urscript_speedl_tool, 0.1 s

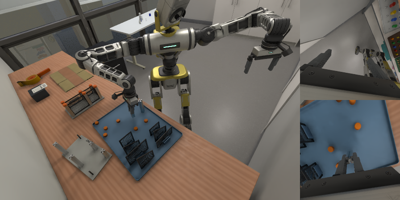R -203 646 574, -14 98 -10, -56 0 83, 19. L 501 482 634, 0 100 0, -100 0 -2, 110. Base. Camera 1551, -9 70 71, 99 13 0

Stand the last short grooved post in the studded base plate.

speedl(in_tool([0.220, 0.052, -0.017, 0.04, -0.01, -0.20]), a=5) # right
rq_move(254) # right
speedl(in_tool([0.000, 0.000, 0.000, 0.00, 0.00, 0.00]), a=5) # left
rq_move(0) # left
set_base([0.000, 0.000, 0.00])
